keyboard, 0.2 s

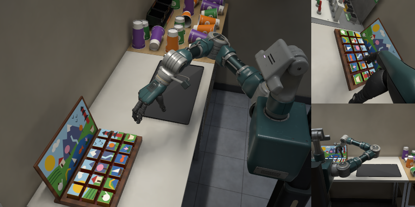R -17 827 884, -3 100 -1, -85 -3 -52, 96, tips 15 -12 123, 24 106 124, 6 106 125, -10 40 66, -22 39 60. Base. Camera 1032, 0 66 75, 100 0 0

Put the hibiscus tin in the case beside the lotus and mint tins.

> d1
